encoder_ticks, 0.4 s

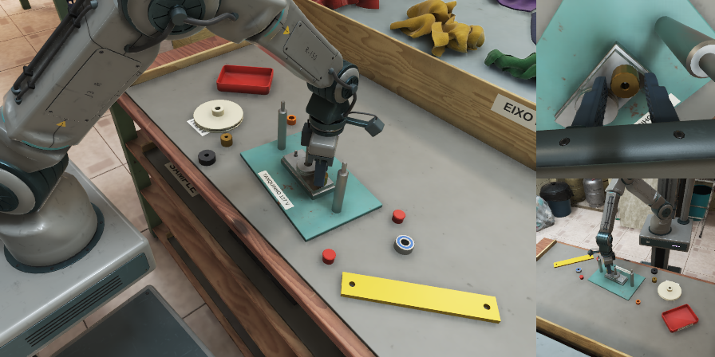R joints 51 40 34 103 -30 46 58, 523 -223 74, 1 0 -100, -86 -51 -1, 37. Torso joints 493. Base. Camera 15 -579 661, 50 50 -70, 71 -70 0
2624,2506,2433,3217,1707,2568,2705,37,493,0,0,2048

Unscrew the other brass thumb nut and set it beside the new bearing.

2523,2474,2293,3216,1829,2539,3129,37,494,0,0,2048
